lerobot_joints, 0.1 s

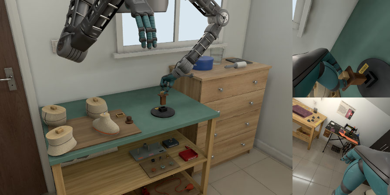R joints 14 26 -12 136 14 -109 40, 456 -232 553, 2 7 -100, 97 -25 0, 96, tips 15 -12 123, 21 106 124, 4 106 125, -13 107 122. L joints 21 57 -107 106 -105 41 32, -4 191 149, 0 -46 -89, 100 -3 1, 5, tips 14 -34 124, 15 -62 125, 7 -45 62, -10 -43 56. Torso joints 688. Base. Camera 1050 -611 649, -78 50 -38, 54 84 -1
{"right_j1.pos": 14.1, "right_j2.pos": 26.0, "right_j3.pos": -11.9, "right_j4.pos": 136.4, "right_j5.pos": 13.8, "right_j6.pos": -108.9, "right_j7.pos": 40.2, "right_grip.pos": 100, "right_thumb_x.pos": 14.9, "right_thumb_y.pos": -12.0, "right_thumb_z.pos": 123.1, "right_index_x.pos": 21.1, "right_index_y.pos": 105.6, "right_index_z.pos": 124.2, "right_middle_x.pos": 4.0, "right_middle_y.pos": 106.3, "right_middle_z.pos": 125.3, "right_ring_x.pos": -12.5, "right_ring_y.pos": 106.7, "right_ring_z.pos": 121.6, "left_j1.pos": 21.4, "left_j2.pos": 56.9, "left_j3.pos": -106.6, "left_j4.pos": 106.3, "left_j5.pos": -104.8, "left_j6.pos": 40.5, "left_j7.pos": 31.6, "left_grip.pos": 5, "left_thumb_x.pos": 14.5, "left_thumb_y.pos": -33.5, "left_thumb_z.pos": 124.1, "left_index_x.pos": 15.4, "left_index_y.pos": -62.1, "left_index_z.pos": 124.8, "left_middle_x.pos": 6.6, "left_middle_y.pos": -45.2, "left_middle_z.pos": 62.4, "left_ring_x.pos": -10.0, "left_ring_y.pos": -42.8, "left_ring_z.pos": 55.6, "t1.pos": 687.7, "forward.pos": 0.0, "left.pos": 0.0, "turn_left.pos": 0.0}

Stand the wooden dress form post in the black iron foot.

{"right_j1.pos": 14.1, "right_j2.pos": 26.0, "right_j3.pos": -11.9, "right_j4.pos": 136.4, "right_j5.pos": 13.8, "right_j6.pos": -108.9, "right_j7.pos": 40.2, "right_grip.pos": 100, "right_thumb_x.pos": 14.9, "right_thumb_y.pos": -12.0, "right_thumb_z.pos": 123.1, "right_index_x.pos": 21.1, "right_index_y.pos": 105.6, "right_index_z.pos": 124.3, "right_middle_x.pos": 3.9, "right_middle_y.pos": 106.3, "right_middle_z.pos": 125.3, "right_ring_x.pos": -12.6, "right_ring_y.pos": 106.7, "right_ring_z.pos": 121.6, "left_j1.pos": 20.7, "left_j2.pos": 56.1, "left_j3.pos": -106.4, "left_j4.pos": 104.5, "left_j5.pos": -103.9, "left_j6.pos": 39.7, "left_j7.pos": 30.6, "left_grip.pos": 0, "left_thumb_x.pos": 16.1, "left_thumb_y.pos": -48.5, "left_thumb_z.pos": 119.1, "left_index_x.pos": 17.9, "left_index_y.pos": -46.8, "left_index_z.pos": 119.7, "left_middle_x.pos": 6.6, "left_middle_y.pos": -45.3, "left_middle_z.pos": 62.5, "left_ring_x.pos": -10.0, "left_ring_y.pos": -42.8, "left_ring_z.pos": 55.5, "t1.pos": 687.7, "forward.pos": 0.0, "left.pos": 0.0, "turn_left.pos": 0.0}
